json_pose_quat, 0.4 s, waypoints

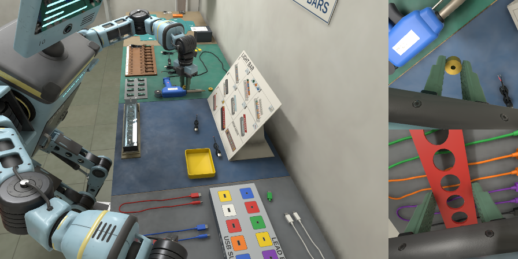R 621 -558 58, 0 0 -100, 96 28 0, 54. L 533 332 91, 0 0 -100, 82 -57 0, 23. Base. Camera 675 -747 770, -6 75 -66, 99 12 4
{"right": {"position": [0.621, -0.558, 0.058], "rotation": [0.001, 0.602, 0.799, -0.002], "gripper": 0.054}, "left": {"position": [0.533, 0.332, 0.091], "rotation": [0.001, -0.887, -0.463, 0.001], "gripper": 0.023}, "base": [0.000, 0.000, 0.000]}

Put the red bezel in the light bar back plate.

{"right": {"position": [0.591, -0.489, 0.099], "rotation": [0.000, 0.602, 0.799, -0.002], "gripper": 0.047}, "left": {"gripper": 0.017}}
